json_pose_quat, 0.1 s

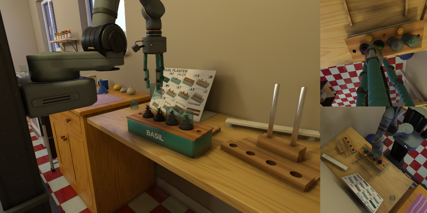R 435 -44 232, 2 2 -100, 54 -84 0, 54. Base. Camera -111 -639 370, 66 69 -28, 72 -70 -2
{"arm": {"position": [0.435, -0.044, 0.232], "rotation": [0.007, -0.959, -0.284, -0.013], "gripper": 0.054}, "base": [0.000, 0.000, 0.000]}

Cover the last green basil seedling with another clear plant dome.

{"arm": {"position": [0.427, -0.071, 0.217], "rotation": [0.004, -0.958, -0.287, -0.010], "gripper": 0.052}}
